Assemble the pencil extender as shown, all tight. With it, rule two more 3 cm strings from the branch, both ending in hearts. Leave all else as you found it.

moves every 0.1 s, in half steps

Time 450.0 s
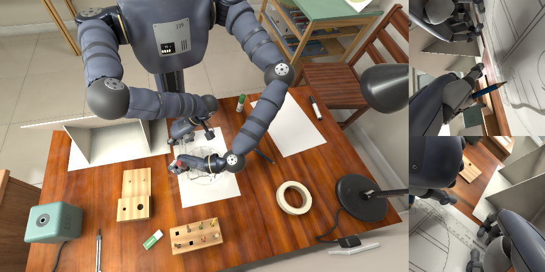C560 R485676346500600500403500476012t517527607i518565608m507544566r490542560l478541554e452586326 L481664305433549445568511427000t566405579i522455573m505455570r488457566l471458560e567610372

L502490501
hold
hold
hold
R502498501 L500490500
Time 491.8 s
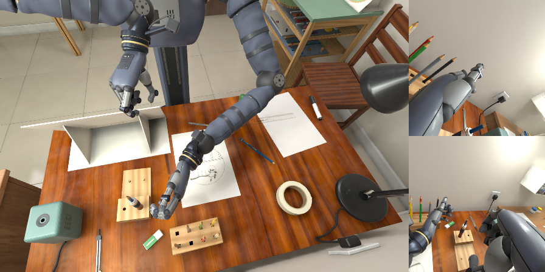C560 R468600330518594471455481413027t516518607i516576607m506544574r490540566l478539559e400533343 L468629282405499468468492594000t564404580i523420605m505416611r486422606l468432591e563618374

done
